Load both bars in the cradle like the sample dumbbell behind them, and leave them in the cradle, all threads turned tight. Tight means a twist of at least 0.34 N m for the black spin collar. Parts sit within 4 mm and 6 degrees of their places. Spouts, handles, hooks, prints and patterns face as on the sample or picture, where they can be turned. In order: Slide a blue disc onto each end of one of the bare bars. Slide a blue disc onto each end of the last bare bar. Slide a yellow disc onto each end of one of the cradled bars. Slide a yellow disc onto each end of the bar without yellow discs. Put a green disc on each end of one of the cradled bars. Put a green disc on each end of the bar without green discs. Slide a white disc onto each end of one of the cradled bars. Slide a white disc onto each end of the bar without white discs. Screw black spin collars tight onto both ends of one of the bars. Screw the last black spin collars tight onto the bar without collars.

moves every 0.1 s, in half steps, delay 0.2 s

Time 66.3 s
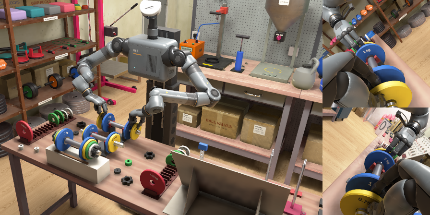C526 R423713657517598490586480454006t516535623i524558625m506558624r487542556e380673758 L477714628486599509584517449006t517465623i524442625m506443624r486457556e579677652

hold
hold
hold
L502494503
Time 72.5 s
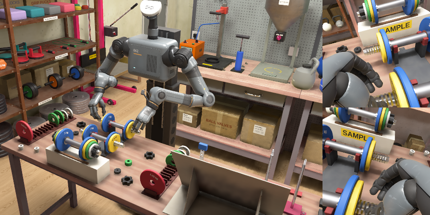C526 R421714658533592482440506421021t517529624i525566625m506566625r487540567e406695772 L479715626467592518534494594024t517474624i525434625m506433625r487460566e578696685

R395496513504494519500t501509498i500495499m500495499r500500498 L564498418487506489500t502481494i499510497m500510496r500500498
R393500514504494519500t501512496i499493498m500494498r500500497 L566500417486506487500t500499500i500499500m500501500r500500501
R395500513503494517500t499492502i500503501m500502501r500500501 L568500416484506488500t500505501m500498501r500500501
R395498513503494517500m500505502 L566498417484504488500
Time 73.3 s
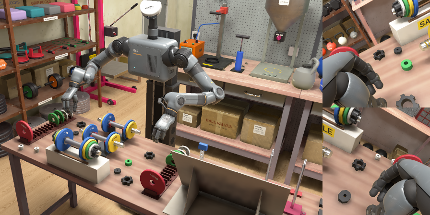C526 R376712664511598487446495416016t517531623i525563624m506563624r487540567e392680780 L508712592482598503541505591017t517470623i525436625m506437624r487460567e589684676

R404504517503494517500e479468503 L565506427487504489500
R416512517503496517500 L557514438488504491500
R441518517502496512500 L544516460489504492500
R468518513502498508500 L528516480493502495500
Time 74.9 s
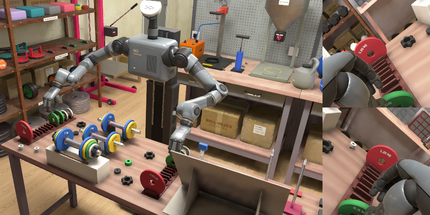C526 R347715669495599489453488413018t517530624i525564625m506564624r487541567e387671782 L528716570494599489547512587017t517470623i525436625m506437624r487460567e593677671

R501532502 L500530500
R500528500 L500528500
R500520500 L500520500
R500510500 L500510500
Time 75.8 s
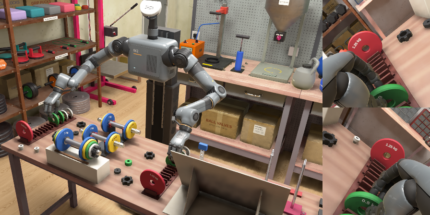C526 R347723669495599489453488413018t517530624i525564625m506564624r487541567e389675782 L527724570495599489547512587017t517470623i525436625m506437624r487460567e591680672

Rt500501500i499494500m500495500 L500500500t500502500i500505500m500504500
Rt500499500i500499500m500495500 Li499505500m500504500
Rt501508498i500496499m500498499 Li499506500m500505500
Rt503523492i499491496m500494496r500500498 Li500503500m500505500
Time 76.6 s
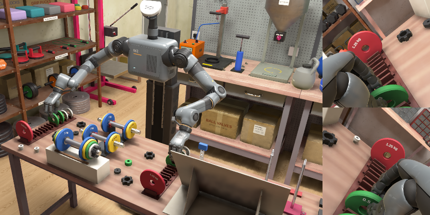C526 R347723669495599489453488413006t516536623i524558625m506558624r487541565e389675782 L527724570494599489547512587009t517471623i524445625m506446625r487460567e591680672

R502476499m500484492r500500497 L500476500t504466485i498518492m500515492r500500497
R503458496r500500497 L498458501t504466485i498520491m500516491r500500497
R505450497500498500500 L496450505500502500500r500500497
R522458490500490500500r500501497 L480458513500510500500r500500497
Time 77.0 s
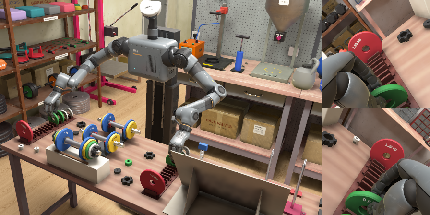C526 R347722669495599489453488413005t516536623i524558625m506558624r487541561e389674782 L527722570495599489547512587005t517468623i524446625m506446624r487460564e591680672

R539476480500484500500 L462476521500518500500r500500497
R558488468500476500500 L444488531500524500500
R567494460500470500500r500501499 L430492539500530500500t506466484r500499498
R567494460500466500500 L431494536500534500500
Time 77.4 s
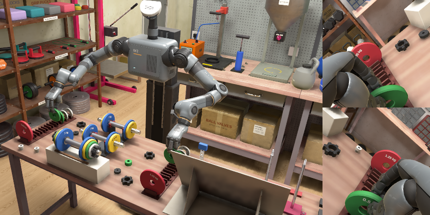C526 R352714667495599489458488410005t516536623i524557625m506558624r487541558e386671782 L523715573494599490553512584005t516468623i524447625m506446624r487460560e592677670

R559496462500464500500 L438494528500536500500
R547496465500462500500 L445496521500538500500r500499498
R539496467500462500500 L450496517500538500500
R535496469500464500500 L457496513500536500500
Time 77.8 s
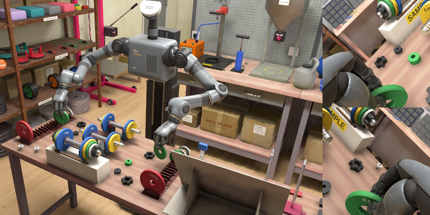C526 R366714658497599489482489402005t516536623i524557625m506558624r486542557e383670777 L508714580493599492572511568005t517468623i524446625m506446624r487459558e591675665

R532496471502464499500 L460494511501536502500
R527496471502464499500 L462496510501536502500
R525496470500464500500 L463496507500536500500
R523498471500464500500 L463496504500536500500
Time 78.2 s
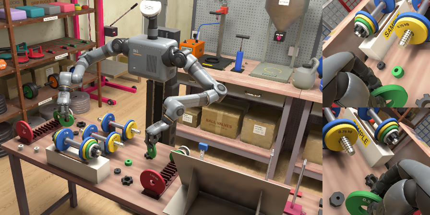C526 R374714651500599490510490401005t516536623i524557625m506558624r486542557e379667769 L498714583491599494588511546005t517468623i524446625m506446624r487458556e588672657

R521496472502464499500 L463496504502536499500
R524496473502462499500 L464496506500538500500
R524496473500462500500 L466494505500538500500
R524496473500464500500 L466496505500536500500
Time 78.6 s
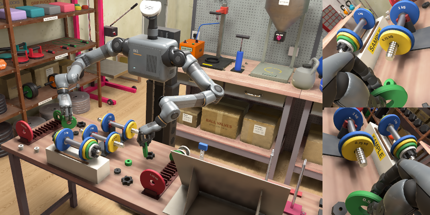C526 R379714644503600491536491407005t516536623i524557625m506558624r486542557e377667759 L490714584491600498598510520005t517468623i524446625m506446624r487458556e582671649

R523496471500464500500 L463494504500536500500
R521496472500464500500 L464496506500536500500
R521496472500464500500 L466496505500536500500
R523496471500464500500 L466496505499536498500i498521490r500499500
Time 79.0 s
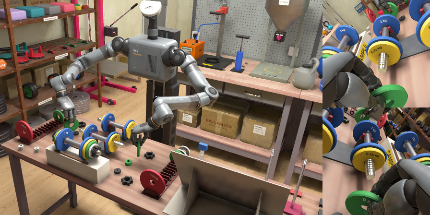C526 R384714638505600493560491421005t516536623i524557625m506558624r486542557e376668747 L482714584490600501599510492005t517468623i524446625m506446624r487458556e572672642

R524496473502466499500 L466494505499534498500
R520494478503470501500 L471494505500530500500
R515494482501476502500 L475494505500524500500
R512496489500484500500 L484496504500516500500
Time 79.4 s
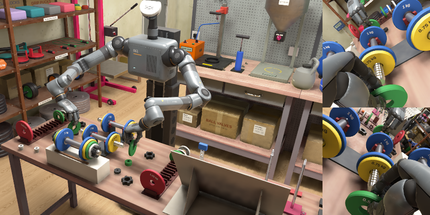C526 R389714632507600495579491440005t516536623i524557625m506558624r486542557e378668734 L474714585492600503593509466005t517468623i524446625m506446624r486457556e561671636

R509496495500490500500 L490496503500510500500
hold
R501496502500498500500 L499496503500502500500
R501496502
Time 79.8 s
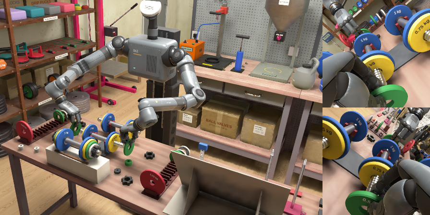C526 R391714628507600496587492451005t516536623i524557625m506558624r486542557e380667726 L470714586492600505588509453005t517468623i524446625m506446624r486457556e554670633

hold
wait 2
L504494503
hold
hold
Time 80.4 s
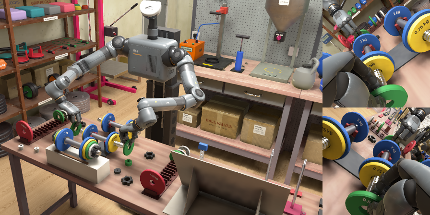C526 R391714628508600497587492452005t516536623i524557625m506558624r486542557e380667726 L470714586492600505587509452005t517468623i524446625m506446624r486457556e554670633

hold
R504498500497500499500 L496498505
R512498498496500497500 L489498509
R519500494498500497500 L481500515
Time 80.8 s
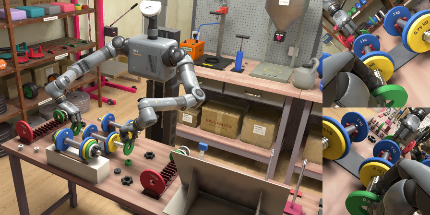C526 R391714628508600496587492452005t516536623i524557625m506558624r486542557e380667726 L470714586492600505587509452005t517468623i524446625m506446624r486457556e554670633

R525500491498500497500 L477500517
R524498489498500497500 L477498515
R524496489 L478496514
R524496489499500498500 L478496514
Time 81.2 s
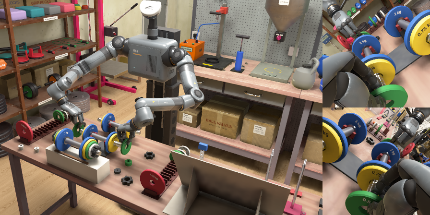C526 R396715626510599495587489452005t516536623i524557625m506558624r486542557e381669725 L466715588493600505587509452005t517468623i524446625m506446624r486457556e553671633

R525496491498500497500 L478496514501498502500
R518496492 L482494512501500506500
R511496496496500497500 L489494509501500506500
R506494499496500497500 L496494505
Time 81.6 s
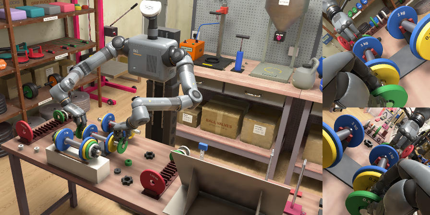C526 R401715624512599494587486452005t516536623i524557625m506558624r486542557e383670723 L461715591492599505588510453005t517468623i524446625m506446624r486457556e550672633

hold
hold
Rt507533484i498481491
R501500502t505526489i499485494m500488494 L501498502t505474490i499517492m500511494
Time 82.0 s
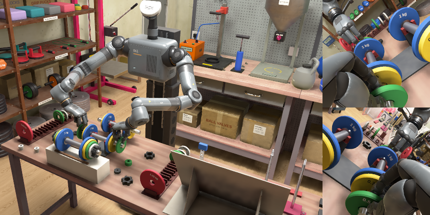C526 R402715623514599493587485453005t516536623i524557625m506558624r486542557e383670723 L460715592489599506587512453005t517468623i524446625m506446624r486457556e550673633

Rt501509497i500495498m500496498 Lt501491498i500506498m500504498
Rt499500500i500501500m500501500 L501498502t500501500i500499500m500499500
R501500502t499499500i500501500m500502500 L501498502
Rt500499500i500502500m500502500 Lt500501499i500498500m500498500
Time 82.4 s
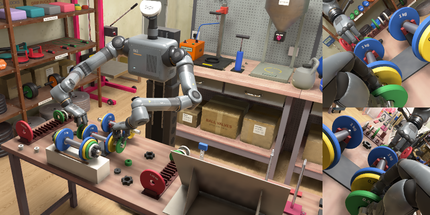C526 R402715623514599492587484453007t517535623i524558625m506558624r486542557e383670723 L459715592489599506587512453007t517469624i524446625m506446624r486457556e550673633

Rt500499500i500502500m500503500 Lt500501500i500498500m500497500
Rt500496499i500505499m500506500r500499501 Lt500504500i501492500m500491500r500501502
Ri500504500m500507501r500499505 Li501492499m500489500r500501505
R503498501t500497500m500508501r500498506 L499498503t500501500m500489501r500501505
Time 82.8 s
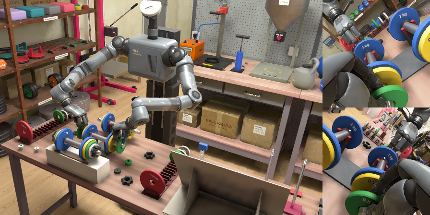C526 R402715623514599492587484452011t516532624i525561625m506559624r486542557e383670723 L460715592489599506587512453011t517472623i524443625m506445624r486457556e550673633

R503486501t500499500m500508501r500499506 L499488503t500498500m500490502r500501505
R503472501m500509502r500499505 L499474503t500496500m500491502r500501505e505486493
R497460504500502500500 L504460503500498500500m500492502r500501504
R491456509500508500500t501501500r500500502e482482517 L512456500500494500500r500501503
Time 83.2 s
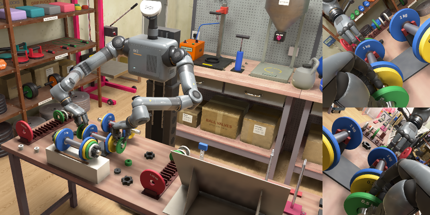C526 R402713623514599492587484452018t516529623i525564625m506564624r487540564e383670723 L460713592489599506588512453020t517473623i525436624m506437624r487459563e550673633

R481472524500518500500m500497500 L529472495500484500500m500502500
R472488536500526500500m500495499 L546490493501474502500i500501500m500505499
R465498545500532500500m500495499 L558500493501466502500
R461500549498536501500 L562502493501464502500m500503500
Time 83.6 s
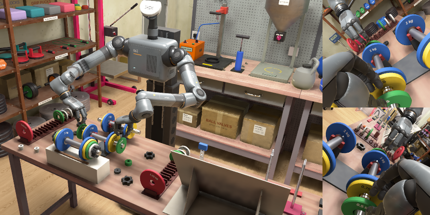C526 R399706627513599491582484444020t517530623i525564625m506567625r487540566e380667728 L464706591488599504591512461020t517470623i525436624m506432625r487460566e555670633

R460502552497536499500 L564502492499464503500
R459502550499536498500 L564502492499464503500
R459502550500538500500 L564504492500464500500
R459504550498538501500 L564504492500462500500
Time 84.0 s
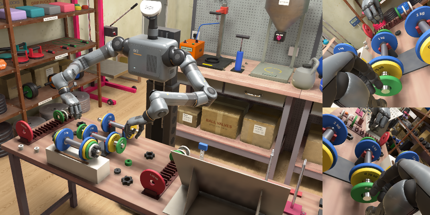C526 R390706637510599487564483425018t517530623i525564625m506564624r487540566e376668746 L477707589485599501598514487017t517470623i525437624m506436625r487460566e571671641

R459504550497536499500 L564504492499462503500
R459502550499536498500 L564502492499464503500
R459502550500538500500e506468568 L564502492501464502500
R459504550500538500500 L563504490500462500500
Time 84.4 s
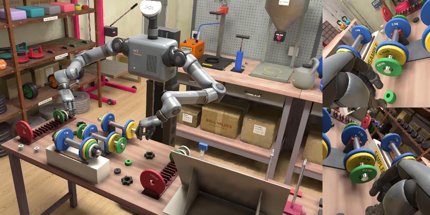C526 R381707648507598483541482410018t517530623i525564625m506564624r487540566e376664763 L491707587484599496598516515017t517470623i525437624m506436625r487460566e585669651

R461502549498536501500 L563504490498462501500
R461502549498536501500 L562504493499464503500
R459502550498538501500 L562502493499464503500
R459502550500538500500 L563504490500462500500
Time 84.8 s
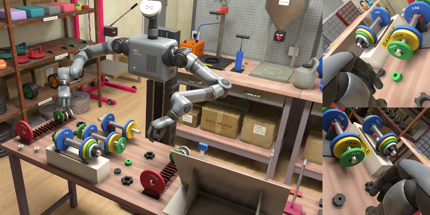C526 R372707659502598481514481403018t517530623i525564625m506564624r487540566e378658778 L505708585484598491589518541017t517470623i525437624m506436625r487460566e595666662

R459502550500538500500 L563504490500462500500
R458504548500538500500 L561504491498464501500
R461510545498536501500 L559510490498464501500
R463514541498536501500 L554516490500464500500
